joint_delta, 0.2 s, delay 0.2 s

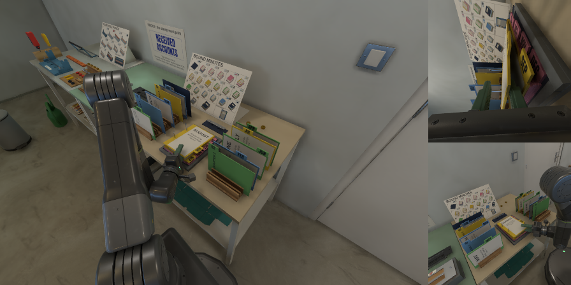R joints 27 68 119 27 -92 -93, 399 -350 843, 59 -80 -7, -12 -1 -99, 29. Torso joints 419. Base. Head -44 45. Camera -110 -58 1463, 50 -49 -71, -70 -72 0

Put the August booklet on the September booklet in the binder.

R492535564514413547499 B500500500
